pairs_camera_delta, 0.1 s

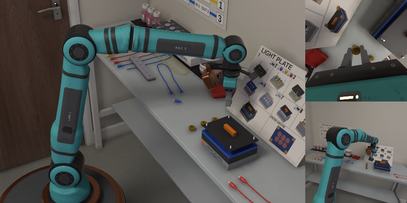R 295 -2 1772, 1 83 55, -22 54 -81, 24. Base. Camera 1110, -2 -83 -56

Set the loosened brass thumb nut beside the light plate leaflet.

position x=+4 y=+21 z=+58 rotation rx=+0.5 ry=-1.2 rz=-0.9 grip=-23 | base forward=+0 left=+0 turn_left=+0.0
